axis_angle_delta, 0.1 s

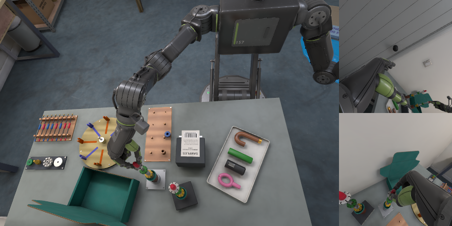R 685 -387 296, 30 25 -92, 63 -78 -1, 1, tips 17 35 124, 16 58 126, 7 45 63, -10 43 56, -22 42 51. L 377 367 287, 48 -87 8, -88 -47 11, 96, tips 15 12 123, 21 -106 124, 4 -106 125, -13 -107 122, -28 -104 102. Base. Camera 798 -166 878, -43 -20 -88, -12 98 -17

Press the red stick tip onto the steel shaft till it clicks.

right position: 0.2 -0.1 -1.1; rotation: 0.05 0.99 -0.12 1.8; gripper: 0.1; thumb: 0.0 2.2 -0.9; index: 0.5 -2.4 -1.0; middle: 0.0 0.0 0.0; ring: 0.0 0.0 0.0; little: 0.1 0.0 -0.1
left position: 0.2 -0.1 0.0; rotation: 0.67 0.75 -0.02 0.2
